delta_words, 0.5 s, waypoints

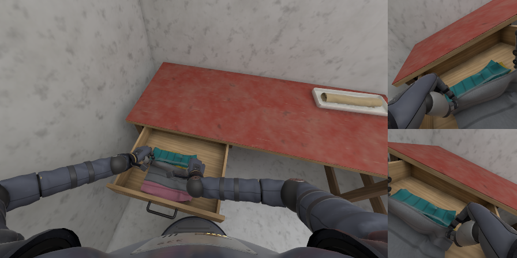R -24 746 286, -23 96 13, 25 -7 96, 0, tips 15 38 125, 17 52 126, 6 45 63, -10 43 56, -22 42 51. L -209 738 333, 22 98 1, -25 7 -96, 0, tips 15 -39 124, 16 -53 126, 6 -45 62, -10 -43 56, -22 -42 51. Base. Head 0 54. Camera 1506, 0 81 58, 100 0 0

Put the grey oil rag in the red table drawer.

R left 11 down 25 near 40 tipnear 2t503526489i505474487m500500500r500500499l500500500 L left 10 down 28 near 41 tipnear 2 tipleft 1t501487495i502515494m500500500r501500500l501500500 B500500500 E499500
